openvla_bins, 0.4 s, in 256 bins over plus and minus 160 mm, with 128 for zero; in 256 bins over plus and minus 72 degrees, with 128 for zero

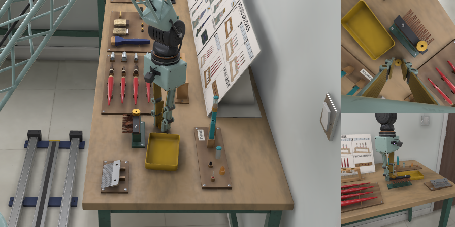R -28 27 1898, -5 82 57, -66 -45 60, 25. Base. Camera 1136, 5 -82 -57

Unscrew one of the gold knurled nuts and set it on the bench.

128 129 129 128 128 128 61 128 128 128
